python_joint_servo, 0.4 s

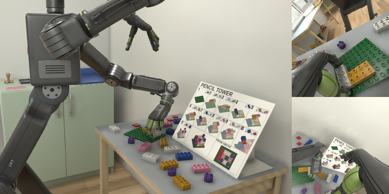R joints 119 9 -86 115 84 -96 105, 356 54 428, 0 0 -100, 100 0 0, 96, tips 15 -12 123, 21 106 124, 4 106 125, -13 107 122, -28 104 102. L joints 46 12 -49 54 73 -100 -115, 440 96 26, 0 0 -100, 80 60 0, 57, tips 15 -9 124, 24 -82 125, 7 -82 124, -10 -43 56, -22 -41 51. Torso joints 472. Base. Camera 68 -1175 549, 24 94 -26, 97 -24 3
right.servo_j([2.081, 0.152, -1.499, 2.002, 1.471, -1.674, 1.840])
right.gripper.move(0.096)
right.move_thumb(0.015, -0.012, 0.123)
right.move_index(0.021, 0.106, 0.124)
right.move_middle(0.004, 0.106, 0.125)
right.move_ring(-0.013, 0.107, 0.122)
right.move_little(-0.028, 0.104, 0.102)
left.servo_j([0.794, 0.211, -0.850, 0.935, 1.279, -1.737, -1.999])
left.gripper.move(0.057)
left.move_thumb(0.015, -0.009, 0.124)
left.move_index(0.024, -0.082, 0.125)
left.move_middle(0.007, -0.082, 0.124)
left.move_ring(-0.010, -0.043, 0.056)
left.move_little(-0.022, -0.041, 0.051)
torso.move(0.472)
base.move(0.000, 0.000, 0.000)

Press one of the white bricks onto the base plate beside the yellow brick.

right.servo_j([2.082, 0.152, -1.497, 2.002, 1.473, -1.675, 1.840])
left.servo_j([0.788, 0.216, -0.847, 0.955, 1.278, -1.740, -1.988])
left.gripper.move(0.059)
left.move_thumb(0.015, -0.007, 0.124)
left.move_index(0.024, -0.084, 0.125)
left.move_middle(0.007, -0.084, 0.124)
